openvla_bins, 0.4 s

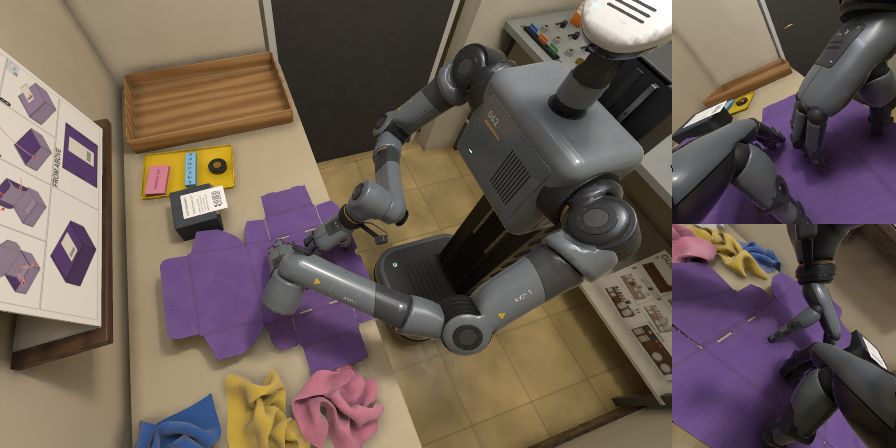R -14 78 913, 1 46 89, -94 31 -15, 69, tips 17 3 124, 27 88 125, 6 89 125, -16 89 121. L -104 108 896, 16 33 93, 44 82 -37, 96, tips 17 13 122, 29 -106 123, 6 -107 125, -18 -108 121. Base. Camera 857, 4 -49 -87

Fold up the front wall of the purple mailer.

128 130 131 129 128 128 176 129 129 128 128 128 128 128 128 128 128 128 128 128 128 128 128 128 128 234 128 128 128 128 128 128 128 128 128 128 129 128 128 128 128
